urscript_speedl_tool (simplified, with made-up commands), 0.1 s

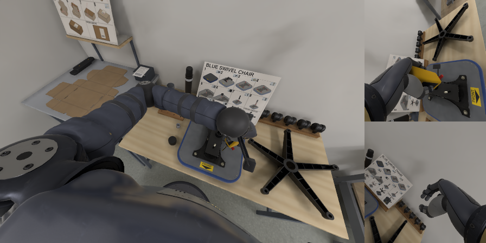R 523 194 222, 1 94 34, 2 -34 94, 17, tips 15 31 124, 23 62 125, 6 63 125, -10 40 66, -21 39 60. L 206 438 209, -9 97 22, -97 -3 -23, 35, tips 18 -22 124, 21 -73 126, 5 -71 125, -13 -62 120, -28 -67 109. Base. Head 21 57. Camera 727, 0 84 55, 100 0 0

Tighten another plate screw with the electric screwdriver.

right: speedl(in_tool([0.000, 0.000, 0.000, 0.00, 0.00, 0.00]), a=5)
right: rq_move(210)
right: set_thumb([0.000, 0.000, 0.000])
right: set_index([0.000, 0.000, 0.000])
right: set_middle([0.000, 0.000, 0.000])
right: set_ring([0.000, 0.000, 0.000])
right: set_little([0.000, 0.000, 0.000])
left: speedl(in_tool([0.124, -0.013, 0.071, 0.11, -0.03, 0.46]), a=5)
left: rq_move(201)
left: set_thumb([0.000, 0.000, 0.000])
left: set_index([0.000, 0.000, 0.000])
left: set_middle([0.000, 0.000, 0.000])
left: set_ring([0.000, 0.000, 0.000])
left: set_little([0.000, 0.000, 0.000])
set_base([0.000, 0.000, 0.00])
set_head([0.00, 0.00])
